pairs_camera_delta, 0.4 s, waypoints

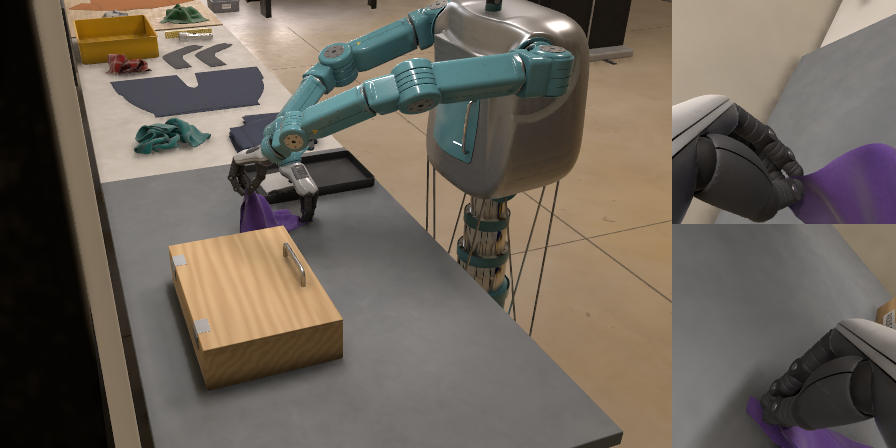R -74 -19 1830, 0 88 48, 49 41 -77, 0, tips 14 43 125, 22 49 125, 4 46 125. L -210 -81 1714, -16 83 54, 92 32 -23, 0, tips 15 -42 122, 21 -55 124, 4 -54 124. Base. Camera 1736, 0 -87 -48

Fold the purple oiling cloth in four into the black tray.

R: position x=+1 y=-4 z=-2 rotation rx=+0.0 ry=+0.2 rz=+0.1 thumb thumb_x=+2 thumb_y=+17 thumb_z=-6 index index_x=-2 index_y=-10 index_z=-4 middle middle_x=+0 middle_y=-3 middle_z=-2 | L: position x=+0 y=+0 z=+0 thumb thumb_x=+2 thumb_y=-12 thumb_z=-5 index index_x=-1 index_y=+9 index_z=-4 middle middle_x=+0 middle_y=+3 middle_z=-1
